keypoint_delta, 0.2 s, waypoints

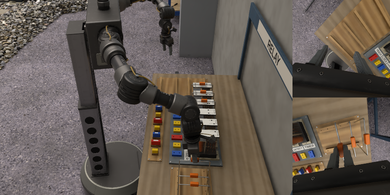R 189 1004 887, 15 99 -2, -9 0 -100, 13. L 125 988 1878, 9 99 5, 49 0 -87, 71. Base. Camera 1255, -2 60 80, 100 3 0

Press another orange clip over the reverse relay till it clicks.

R508446522497500488500500513 L500500500 B500500500
